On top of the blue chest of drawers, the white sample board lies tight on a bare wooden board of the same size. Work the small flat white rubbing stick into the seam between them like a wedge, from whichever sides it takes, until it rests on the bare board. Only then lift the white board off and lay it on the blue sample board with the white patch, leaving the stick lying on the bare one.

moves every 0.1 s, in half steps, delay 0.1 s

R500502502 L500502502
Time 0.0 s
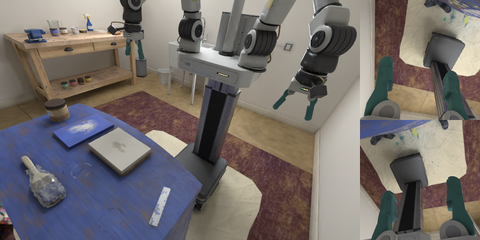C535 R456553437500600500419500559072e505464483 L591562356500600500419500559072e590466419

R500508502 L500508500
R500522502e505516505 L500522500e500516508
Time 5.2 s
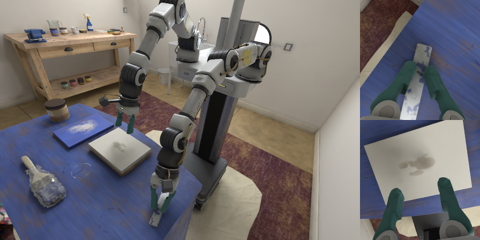C535 R457602371482595476419500559050e494508441 L497623309486583446403500526012e542542394

L499508496
L500508498
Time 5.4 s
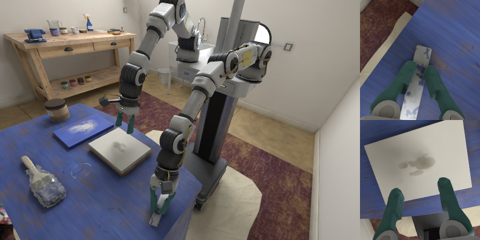C535 R457602371482595476419500559050e494508441 L497623309485583446403500526012e542543394

L500506498
L500506500
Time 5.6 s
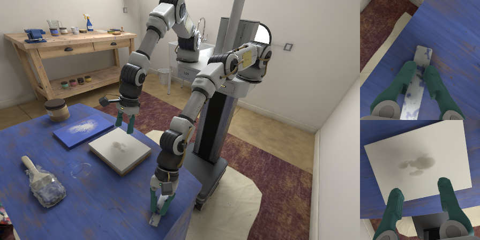C535 R457602371482595476419500559050e494508441 L497624308485583446403500526012e542544393

L500508502
L500510502
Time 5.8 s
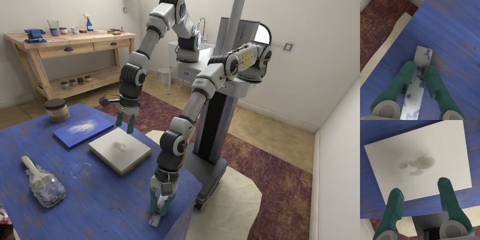C535 R457602371482595476419500559050e494508441 L497624308485583446403500526012e542545393

L500502500
hold
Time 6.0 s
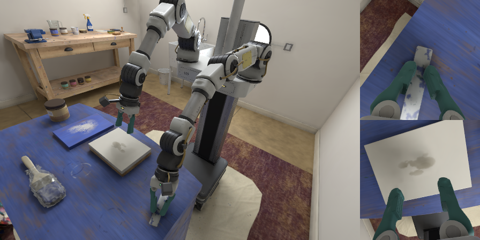C535 R457602372482595475419500559050e494508441 L497624308485582445403500526012e542545393

hold
hold
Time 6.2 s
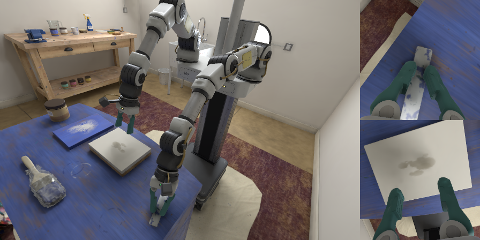C535 R457602371482595476419500559050e494508441 L496624308485583446403500526012e542545393

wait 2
R500528498 L500506502
R499554496 L502512502
